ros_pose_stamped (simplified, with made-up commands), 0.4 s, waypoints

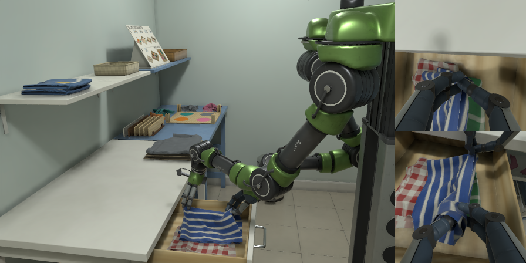R 380 -119 782, 69 2 -72, 19 -97 16, 0, tips 0 -5 145, 12 5 147, -12 5 146. L 558 -137 786, 29 34 -89, -1 -93 -36, 0, tips 0 5 144, 12 -3 146, -12 -5 145. Base. Camera 267 1079 1451, 19 -94 -28, -98 -19 -3
right_pose: {position: {x: 0.3797, y: -0.1191, z: 0.7822}, orientation: {x: 0.920, y: 0.117, z: 0.373, w: 0.039}}
right_gripper: {position: 0.0000}
right_thumb: {thumb_x: 0.0000, thumb_y: -0.0048, thumb_z: 0.1454}
right_index: {index_x: 0.0115, index_y: 0.0048, index_z: 0.1471}
right_middle: {middle_x: -0.0115, middle_y: 0.0051, middle_z: 0.1464}
left_pose: {position: {x: 0.5577, y: -0.1369, z: 0.7861}, orientation: {x: -0.973, y: 0.031, z: -0.142, w: 0.180}}
left_gripper: {position: 0.0000}
left_thumb: {thumb_x: 0.0000, thumb_y: 0.0045, thumb_z: 0.1436}
left_index: {index_x: 0.0115, index_y: -0.0033, index_z: 0.1458}
left_middle: {middle_x: -0.0115, middle_y: -0.0047, middle_z: 0.1450}
base: {forward: 0.0000, left: 0.0000, turn_left: 0.000}

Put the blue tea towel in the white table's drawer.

right_pose: {position: {x: 0.3795, y: -0.1328, z: 0.7603}, orientation: {x: 0.938, y: 0.048, z: 0.341, w: 0.042}}
right_thumb: {thumb_x: 0.0000, thumb_y: 0.0222, thumb_z: 0.1284}
right_index: {index_x: 0.0115, index_y: -0.0173, index_z: 0.1353}
right_middle: {middle_x: -0.0115, middle_y: -0.0153, middle_z: 0.1353}
left_pose: {position: {x: 0.5583, y: -0.1567, z: 0.7623}, orientation: {x: -0.976, y: 0.027, z: -0.152, w: 0.156}}
left_thumb: {thumb_x: 0.0000, thumb_y: -0.0171, thumb_z: 0.1300}
left_index: {index_x: 0.0115, index_y: 0.0147, index_z: 0.1355}
left_middle: {middle_x: -0.0115, middle_y: 0.0111, middle_z: 0.1368}
